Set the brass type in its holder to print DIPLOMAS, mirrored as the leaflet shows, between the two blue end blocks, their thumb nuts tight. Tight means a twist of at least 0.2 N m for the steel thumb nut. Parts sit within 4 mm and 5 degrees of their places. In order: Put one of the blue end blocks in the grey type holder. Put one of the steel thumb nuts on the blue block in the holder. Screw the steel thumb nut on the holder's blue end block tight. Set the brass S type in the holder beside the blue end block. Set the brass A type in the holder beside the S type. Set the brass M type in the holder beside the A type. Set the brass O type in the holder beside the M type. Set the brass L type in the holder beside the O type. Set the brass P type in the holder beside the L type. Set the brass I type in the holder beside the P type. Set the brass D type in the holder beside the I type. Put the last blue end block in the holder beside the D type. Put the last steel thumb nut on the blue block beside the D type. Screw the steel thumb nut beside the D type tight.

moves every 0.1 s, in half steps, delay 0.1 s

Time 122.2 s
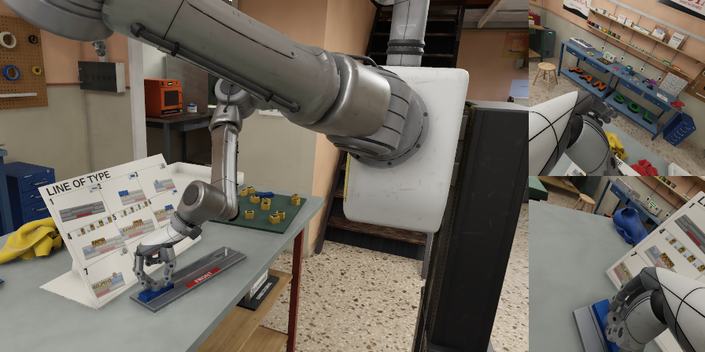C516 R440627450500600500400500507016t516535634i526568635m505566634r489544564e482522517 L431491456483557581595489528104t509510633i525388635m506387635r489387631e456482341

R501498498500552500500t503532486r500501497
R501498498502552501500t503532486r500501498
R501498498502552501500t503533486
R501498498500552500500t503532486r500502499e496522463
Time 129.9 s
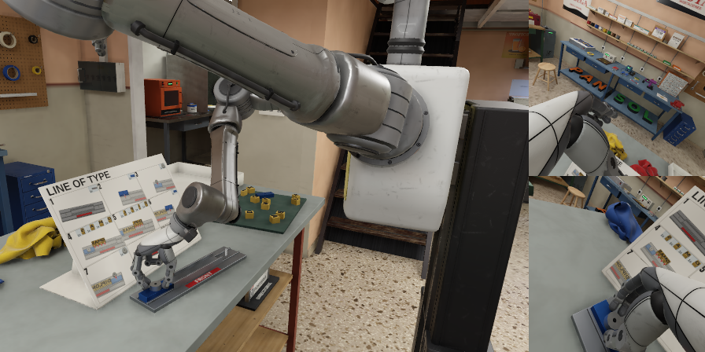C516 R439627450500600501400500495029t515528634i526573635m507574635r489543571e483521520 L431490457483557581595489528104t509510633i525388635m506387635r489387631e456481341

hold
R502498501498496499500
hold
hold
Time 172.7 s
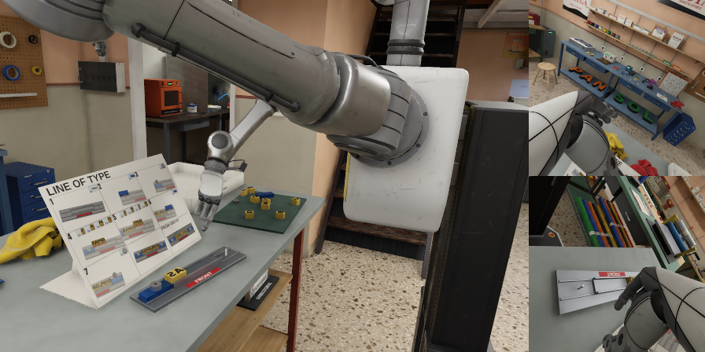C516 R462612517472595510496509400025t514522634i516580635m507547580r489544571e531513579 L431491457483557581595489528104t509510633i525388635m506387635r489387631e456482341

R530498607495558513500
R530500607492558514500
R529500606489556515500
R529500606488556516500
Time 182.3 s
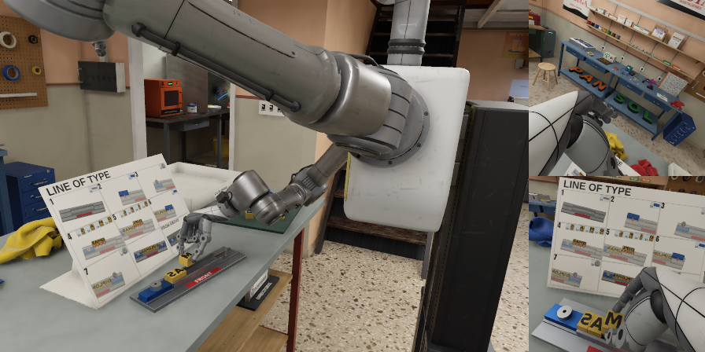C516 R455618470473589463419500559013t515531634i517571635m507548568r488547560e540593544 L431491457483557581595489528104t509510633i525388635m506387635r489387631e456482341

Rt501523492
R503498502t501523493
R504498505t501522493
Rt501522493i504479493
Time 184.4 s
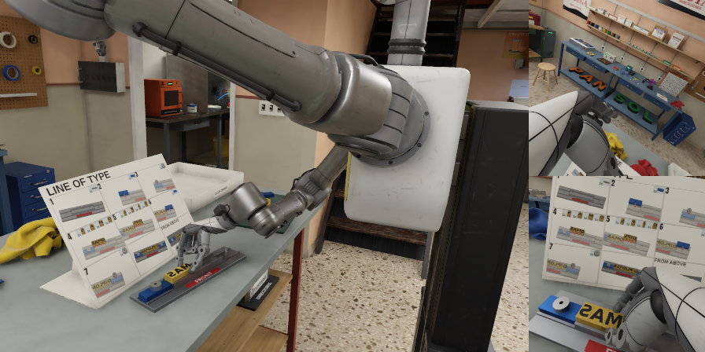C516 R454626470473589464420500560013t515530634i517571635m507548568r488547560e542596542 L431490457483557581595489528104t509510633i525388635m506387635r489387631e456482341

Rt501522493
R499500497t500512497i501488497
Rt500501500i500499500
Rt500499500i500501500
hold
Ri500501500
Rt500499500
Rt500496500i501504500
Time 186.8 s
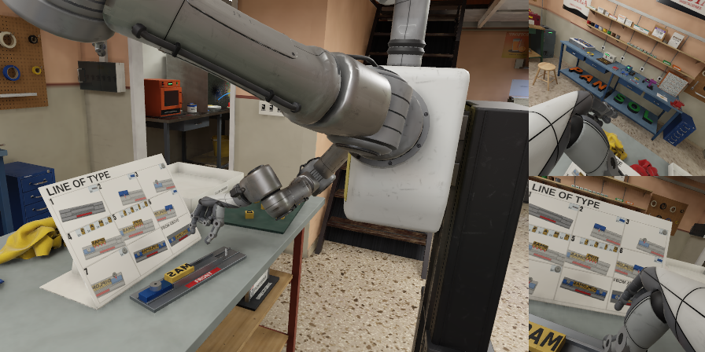C516 R461613498462592487425478563025t514522634i516579635m507547580r489544571e551586559 L431490457483557581595489528104t509510633i525388635m506387635r489387631e456482341

R539494621526510503500e563452564
R539496621523508500500e563446559
R537496620523508497500e562440556
R537498620522508494500e560436553
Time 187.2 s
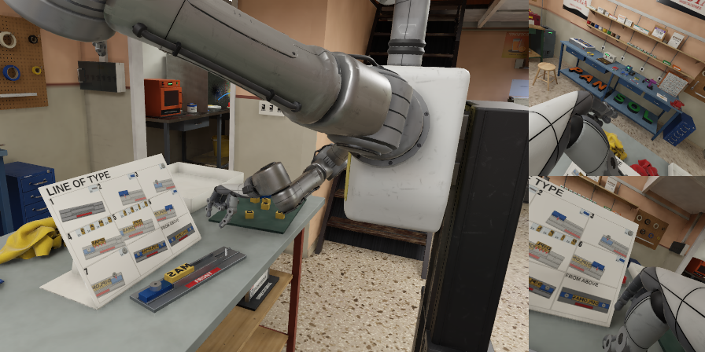C516 R469612525462592505429467562025t514522634i516579635m507547580r489544571e565575572 L431491457483557581595489528104t509510633i525388635m506387635r489387631e456482341

R534500621518506492500e556432546
R534502621516506488500e551428543
R536502622515508486500e545426538
R536504622515508481500e539426532
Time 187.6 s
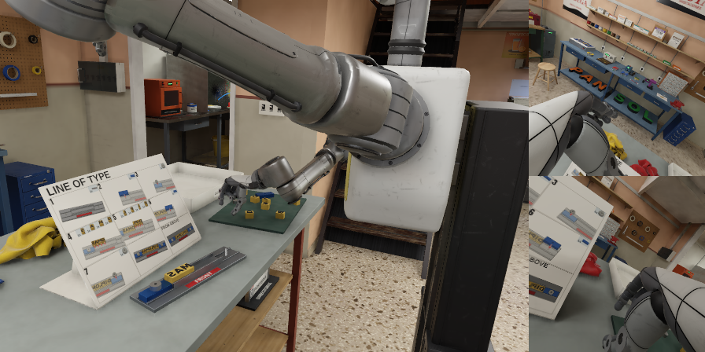C516 R476613551470593518429465562025t514522634i516579635m507547580r489544571e577559582 L431491457483557581595489528104t509510633i525388635m506387635r489387631e456482341

R534504621513508477500e532430525
R532506620511508476500e525434521
R532508620510506474500e517434519
R531510622508508470500e507440516
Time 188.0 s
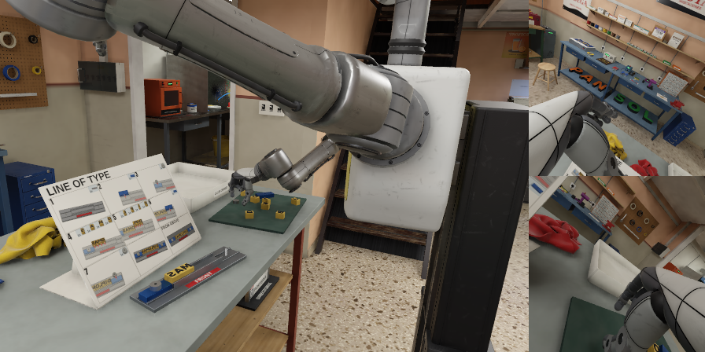C516 R483615578487595528427472562025t514522634i516579635m507547580r489544571e583544587 L431491457483557581595489528104t509510633i525388635m506387635r489387631e456482341

R531510622506508466500e498450511
R529512618504508465500e489464507
R529514614505508464500e478474506
R527518601504508465500
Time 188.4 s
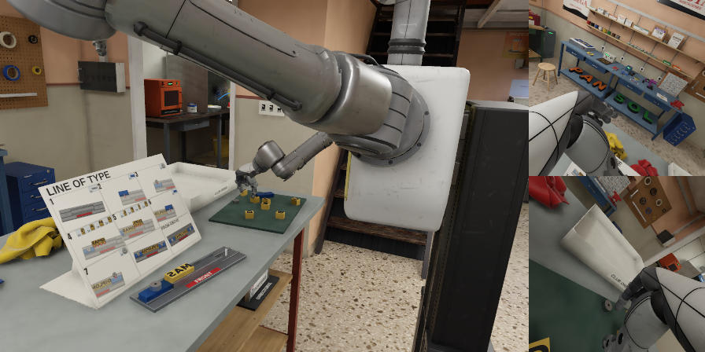C516 R490619604513594531426489566025t514522634i516579635m507547580r489544571e582535589 L431491457483557580595489528104t509510633i525388635m506387635r489387631e456482341

R520518581503506471500
R513518554502504480500
R507514527502504489500
R504510509501502494500
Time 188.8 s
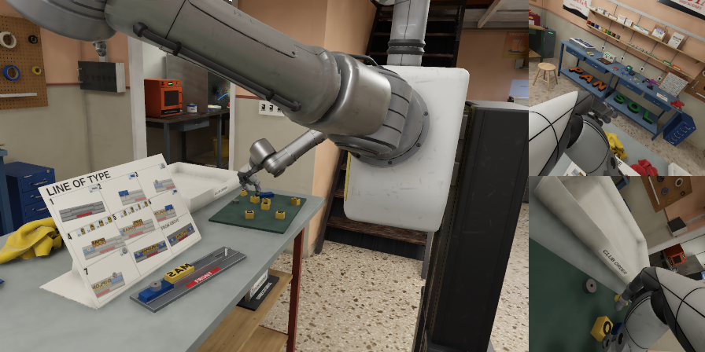C516 R494623617529591531427500569025t514522634i516579635m507547580r489544571e578536589 L431491457483557580595489528104t509510633i525388635m506387635r489387631e456482341

hold
hold
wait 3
R500496496
hold
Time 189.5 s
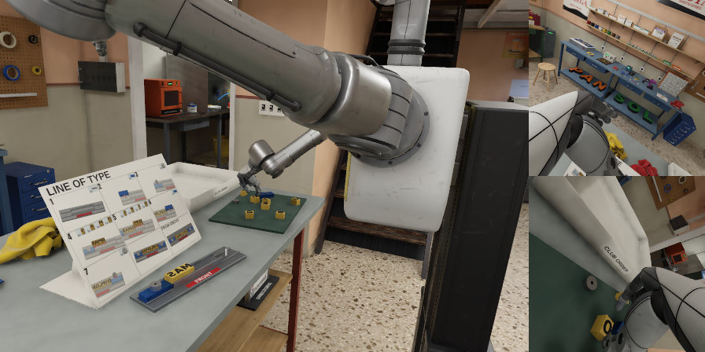C516 R494624617530590531427501569025t514522634i516579635m507547580r489544571e577536589 L431490457483557580595489528104t509510633i525388635m506387635r489387631e456482341

hold
hold
R504500500
R508504502
R511512502
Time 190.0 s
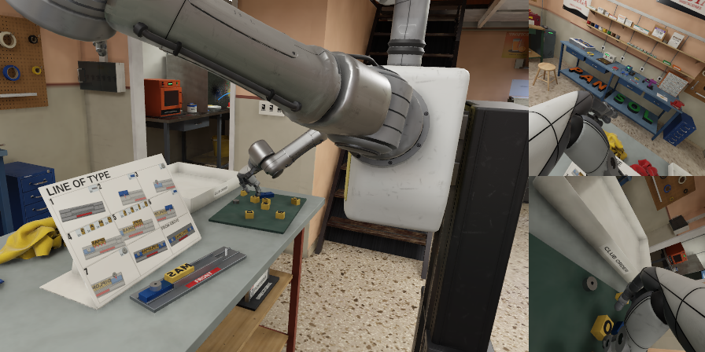C516 R494624617530590531427501569025t514522634i516579635m507547580r489544571e577536589 L431491457483557581595489528104t509510633i525388635m506387635r489387631e456482341

R509520501
R505520499
R503514499
R501506498
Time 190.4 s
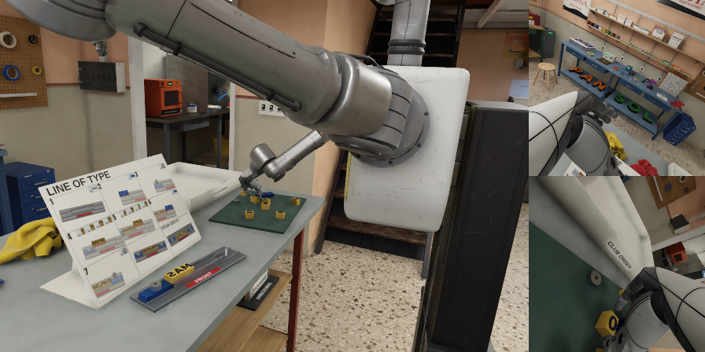C516 R495628618530590531427501569025t514522634i516579635m507547580r489544571e577539588 L431490457483557580595489528104t509510633i525388635m506387635r489387631e456482341

hold
hold
hold
Rt500504500i500496500
Rt501507500i500493500
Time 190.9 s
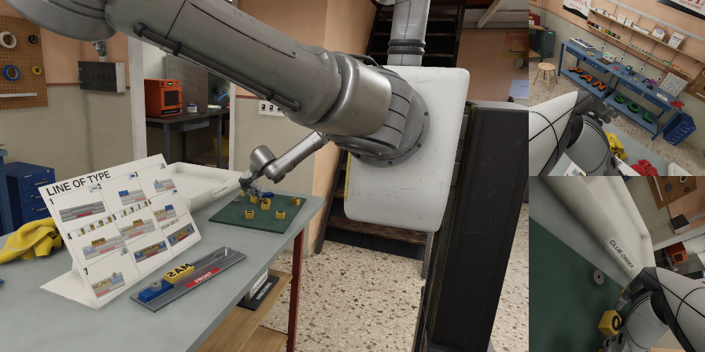C516 R495629618530590531427501569024t514523634i516579635m507547580r489544571e577539588 L431490457483557581595489528104t509510633i525388635m506387635r489387631e456482341

Ri500495500
Ri500495500
Rt501503500i500495500
Rt500503499i500496499
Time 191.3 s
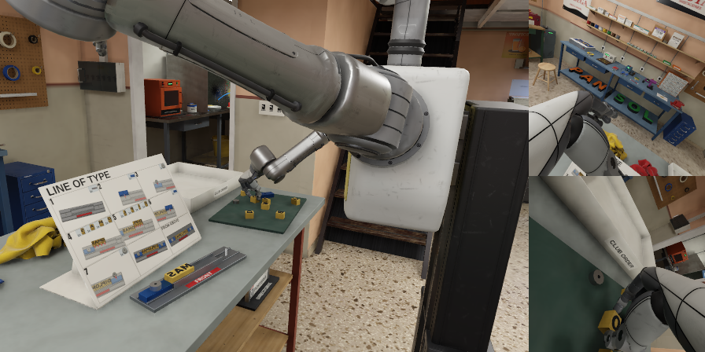C516 R495629618530590531427501569015t515528634i516572636m507547580r489544571e577539588 L431490457483557581595489528104t509510633i525388635m506387635r489387631e456482341

Rt501515496i502485495m500500498r500500498
Rt502527491i504474490m500500496r500500497
Rt503531489i505471488r500500497e490494501
Rt503532488i505470488m500500497r500500497e485486503
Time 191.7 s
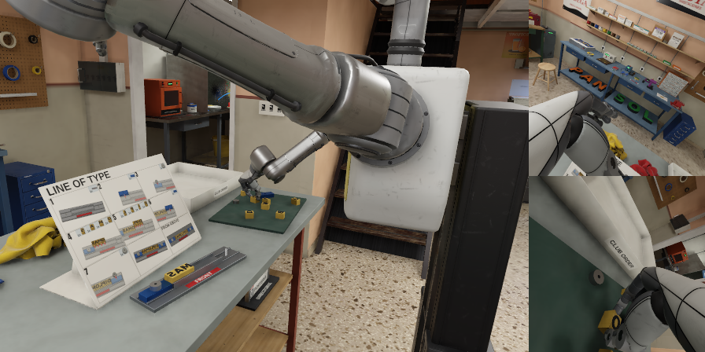C516 R495629618530590531427501569012t515530634i516570635m507547576r489544568e577539588 L431490457483557580595489528104t509510633i525388635m506387635r489387631e456482341

Rt503533487i506469487m500500497r500500497e482482503
R502496497t503530489i503470488m500500497r500500497e482482503
R502492497t503530489i500470487m500500497r500501497e492484502
R501476498t503529489i505472489m500500497r500501497
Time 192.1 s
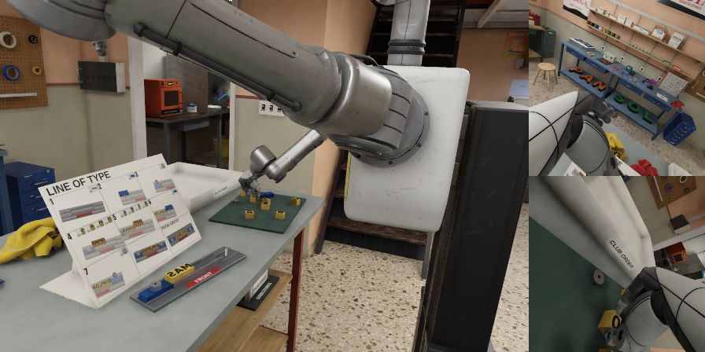C516 R495628618530590531427500569012t515530634i516570635m507547573r489544564e575534589 L431491457483557580595489528104t509510633i525388635m506387635r489387631e456482341

R500458496501500503500t502526491i504475491m500500497r500501497
R496448486499498506500t502523492i503477492m500500497
R486444471496498514500t502521493i504479493m500501497r500501498
R475448451493496524500t502520494i504480494
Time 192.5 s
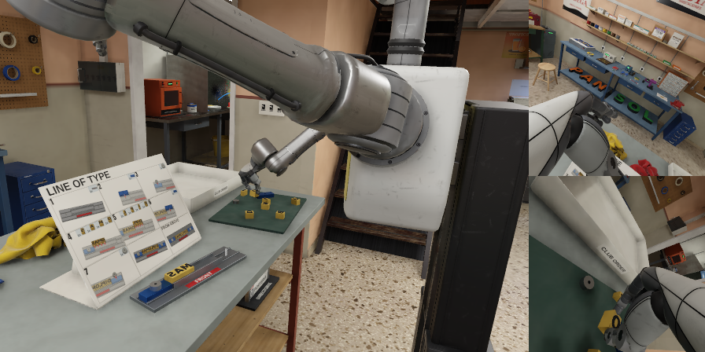C516 R493619615525592530427497568012t515530634i516570635m507548569r489545561e578529590 L431490457483557581595489528104t509510633i525388635m506387635r489387631e456482341

R463458428492494534500t501519494i503481494r500502499
R453470409490492541500t501519495e514506499
R450480395489492542500t501519495e504524498
R448484385489492542500t502519495e498538496
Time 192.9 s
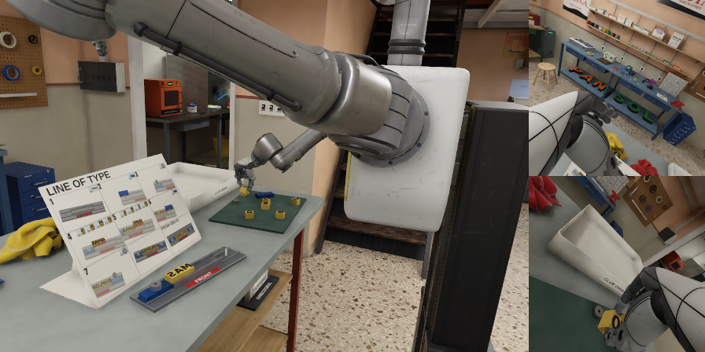C516 R483612597497597525426482565013t515530634i516570635m507548568r489547560e582529589 L431491457483557581595489528104t509510633i525388635m506387635r489387631e456482341

R450488379492492537500t502519494
R451490377494492531500t501518494i503482494
R453492376495492525500t501518495
R456494376496494519500t501519494i503481494e450574483
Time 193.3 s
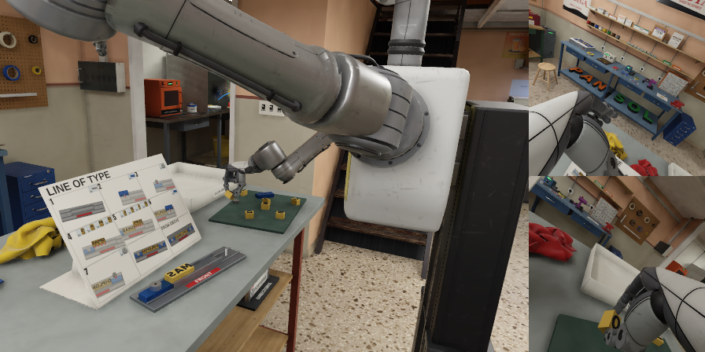C516 R472611572474595519429468562013t515530634i516570635m507548568r489547560e578543587 L431490457483557580595489528104t509510633i525388635m506387635r489387631e456482341

R460494373499494513500t502522493i504479493e435574477
R464496371t502522493e423574470
R466500370502498501500t502522493e410576460
R469500369503498495500t502523493i503477492e400572449
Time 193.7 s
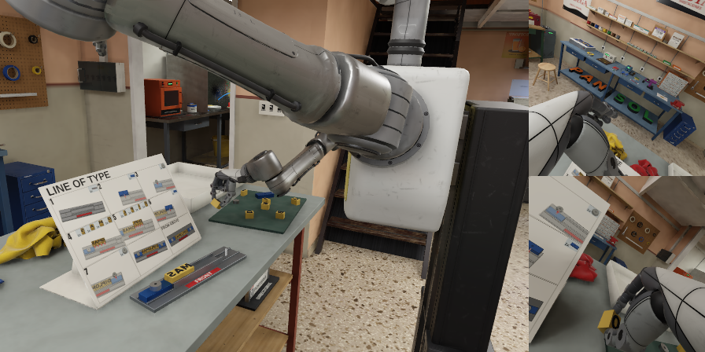C516 R464610545468593518429464560013t515530634i518570635m507548568r489547560e562558581 L431490457483557580595489528104t509510633i525388635m506387635r489387631e456482341

R473502367505498487500t502524493e390568439
R475500368506498482500t502524492e382560425
R477504364507500476500t502523492e375554412
R480504373509500473500t502522493i502478493e378538407
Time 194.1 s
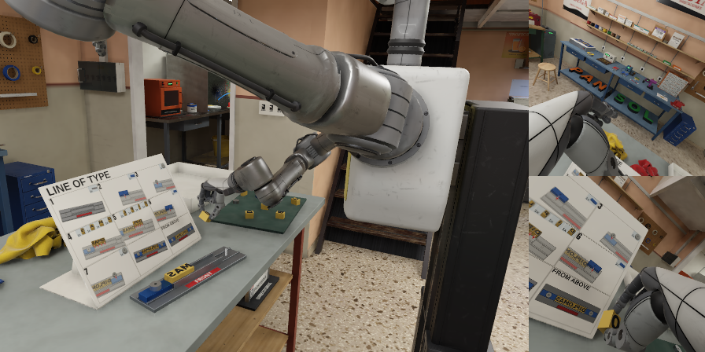C516 R459611518479595522425470558013t515530634i518570635m507548568r489547560e539572565 L431491457483557580595489528104t509510633i525388635m506387635r489387631e456482341

R488504401508500474500t502522493i502479493e398516421
R493502424506500478500t502521494e421504436
R495502433504500481500t502519494i503481493e404448459
R493504432503502479500t502518495i503482494e375394460
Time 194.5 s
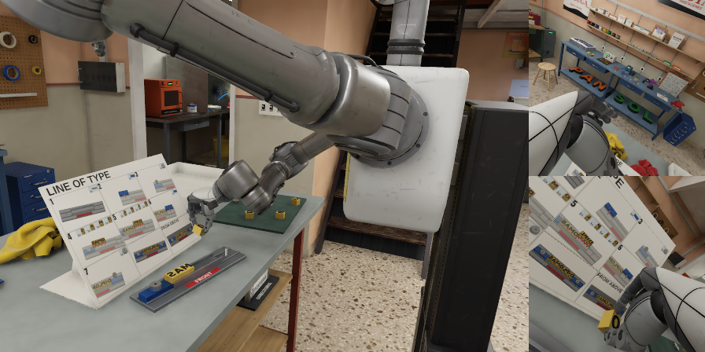C516 R457613499494596526420480557013t515530634i517570635m507548568r489547560e519571551 L431491457483557581595489528104t509510633i525388635m506387635r489387631e456482341

R491508416508504470500t502518495e356372429
R493512397510504462500t502519494e368394392
R495512400509504464500t502520494i502481494e401424388
R497514420505502471500t502521494e435448405
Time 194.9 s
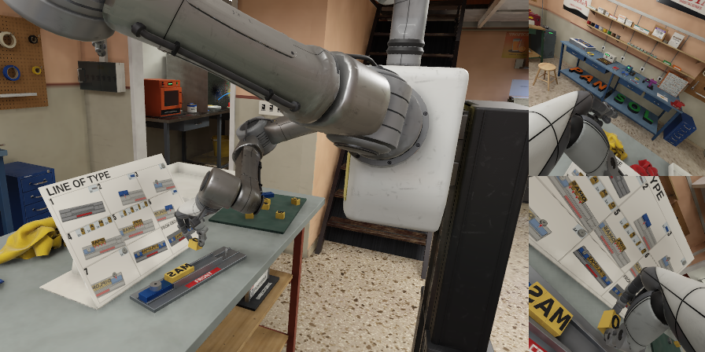C516 R457616480517593534419494558013t515530634i517570635m507548568r489547560e493550532 L430491456483557581595489528104t509510633i525388635m506387635r489387631e456482341

R499512453502502480500t502521493i502479493e463466440
R502508480t503521493e481478468
R504504498498500496500t502521494i503480494
R502500501t502520494
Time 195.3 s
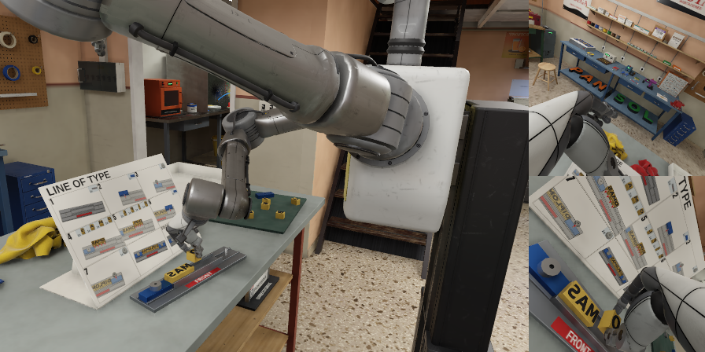C516 R457618474526590535419500559013t515530634i516571635m507548568r489547560e488545523 L431491457483557581595489528104t509510633i525388635m506387635r489387631e456481341

Rt502520494
Rt502518495i503481494
Rt502517495i503482494
Rt502517495i503483494
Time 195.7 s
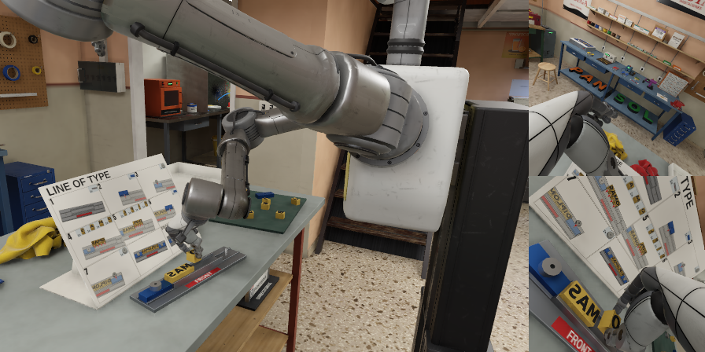C516 R457618473526590535419501559013t515530634i516571635m507548568r489547560e488545523 L431491456483557581595489528104t509510633i525388635m506387635r489387631e456481341

R504498505t501516496i502484495
Rt502517495i502483495
R504498505t502520494i503480494
Rt502521494
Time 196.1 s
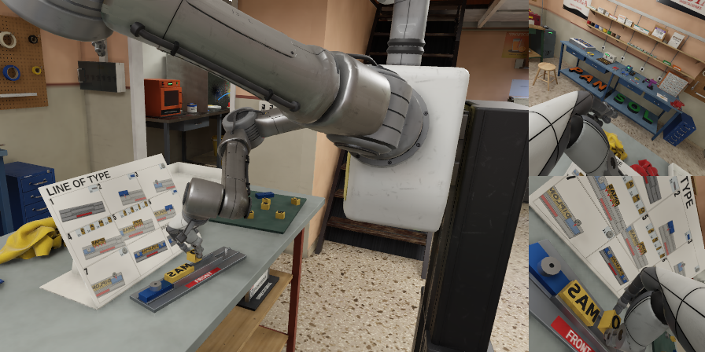C516 R457618474526590534419501558013t515530634i516571635m507548568r489547560e488545523 L431491457483557581595489528104t509510633i525388635m506387635r489387631e456481341

Rt502520494
Rt502520494i503481494
R503500499502500501500t502519495i502482494
R501506498503502502500t502518495e492492486
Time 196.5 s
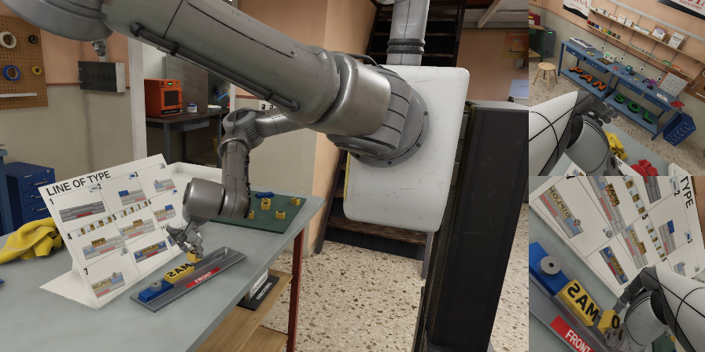C516 R457618474525590535419500559013t515530634i517571635m507548568r489547560e488545523 L431491456483557581595489528104t509510633i525388635m506387635r489387631e456481341

R501514498505502503500t502518495e489488480
R500520500t502518494e490490481
R500522500502500501500t502518495i503483495e495494485
R502522501t502518495e495494485
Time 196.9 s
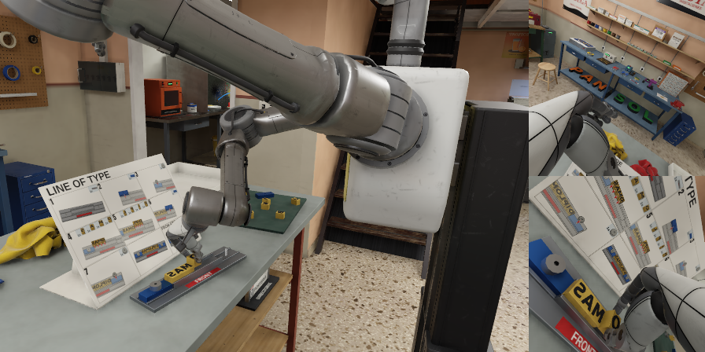C516 R456623474525590537419498559013t515530634i516570635m507548568r489547560e486543519 L431491456483557581595489528104t509510633i525388635m506387635r489387631e456482341

R503518499t502518495e494492487
R501510498t502518495e494490487
R499504497t502518495i502482494e492484486
R499500497t502518495e492482486
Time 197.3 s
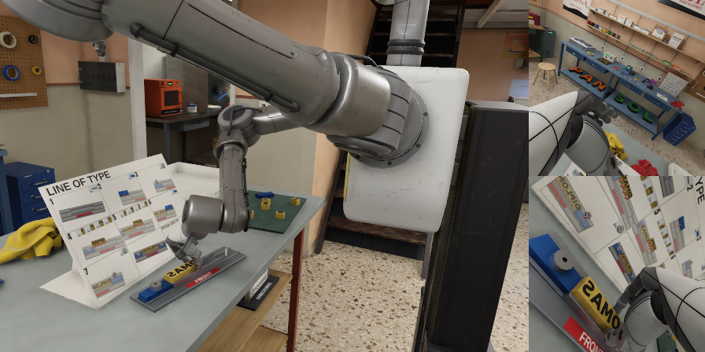C516 R456626474525589537420498559013t515530634i517570635m507548568r489547560e485541517 L431490457483557581595489528104t509510633i525388635m506387635r489387631e456481341

R500500496t502518495e494488490
Rt502518495
R499498497t502518495
Rt502518495
Rt502518495
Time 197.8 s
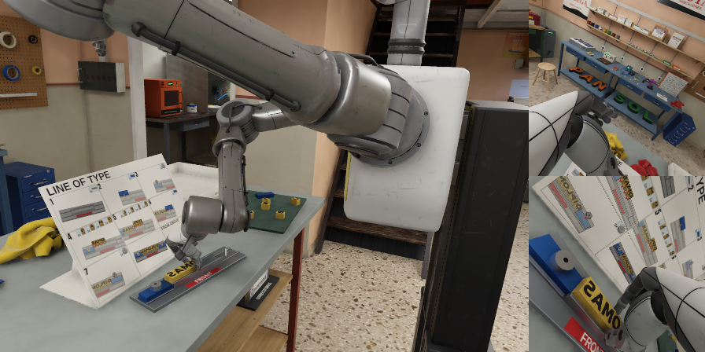C516 R456626473525589537419498559013t515530634i516570635m507548568r489547560e484539516 L431491457483557581595489528104t509510633i525388635m506387635r489387631e456482341

Rt501509498i502491498
Rt500501500i500500501
Rt500499500i500501500
hold
Rt500499500i500500499
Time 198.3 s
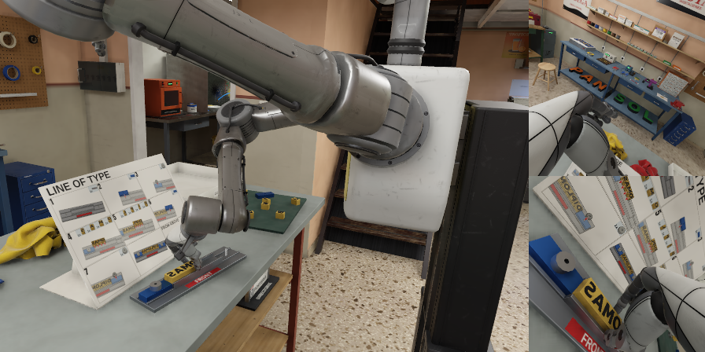C516 R456626473525590537419498559016t515528634i516573636m507548568r489547560e484539515 L431491456483557581595489528104t509510633i525388635m506387635r489387631e456482341

Ri500501500
Rt499495500i500505500m500500501
Rt499494500i500507500m500499506r500498505
Ri500505500
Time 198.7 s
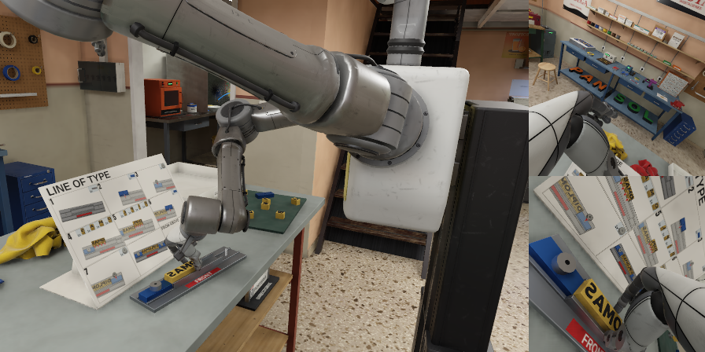C516 R456626473525590537419498559020t514525634i516576636m507548568r489547560e484539515 L431491456483557581595489528104t509510633i525388635m506387635r489387631e456481341

Rt500498500m500500507r500499506
Rm500500506r500499506
Rm500500505
R503494502r500499504
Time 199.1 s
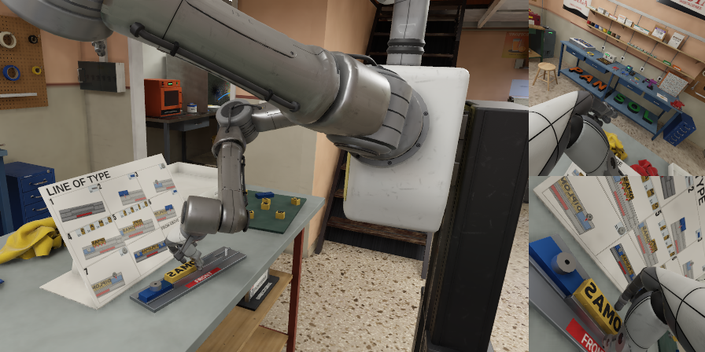C516 R456626473525590537419498559025t514522634i516579636m507547577r489545569e484539515 L431491456483557581595489528104t509510633i525388635m506387635r489387631e456481341

R503486502m500500502r500499502
R505472503499498502500e495474504
R507460508498494503500e491444508
R510456522495488504500e496432528
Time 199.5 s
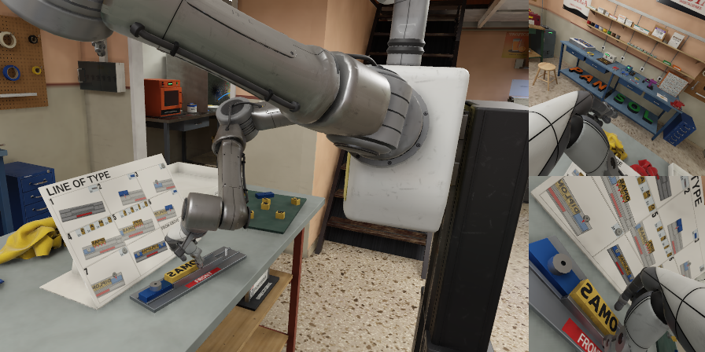C516 R456622473523590537419497558025t514522634i516579636m507547580r489543571e483533517 L431491456483557581595489528104t509510633i525388635m506387635r489387631e456482341

R517458539491478508500
R524466558487466511500
R535478576486456513500
R541486586487450515500e566476630
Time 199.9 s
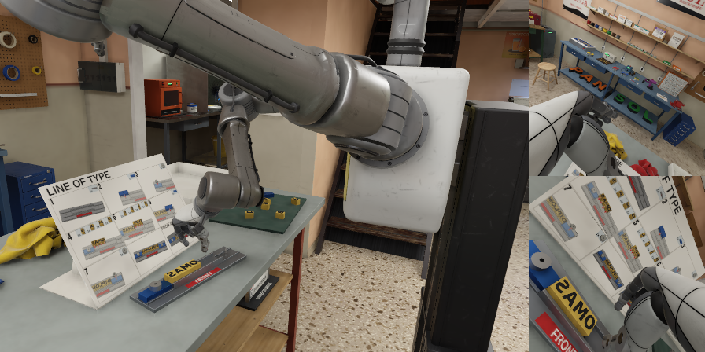C516 R459615482510594534409495541025t514522634i516579636m507547580r489543571e488522534 L431491456483557581595489528104t509510633i525388635m506387635r489387631e456482341

R540492590488446516500
R542494591492444514500e609490643
R541496593496442511500e640502650 Le496510502
R542496596499442509500e671512644
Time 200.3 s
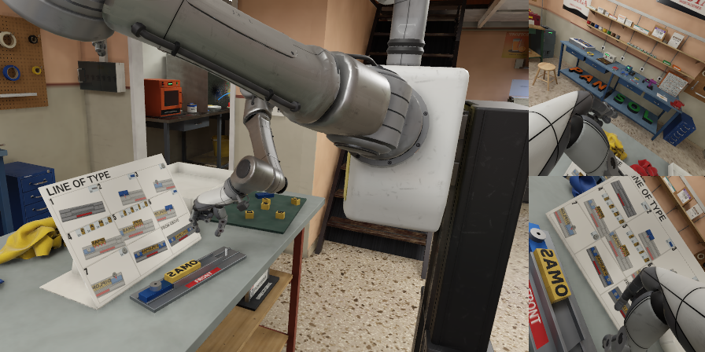C516 R466613500488596527401487504025t514522634i516579636m507547580r489543571e509520564 L431491457483557581595489528104t509510633i525388635m506387635r489387631e456483341

R542496600502440508500e686502626
R542500603505440507500
R541500605507440504500
R540498604512440500500
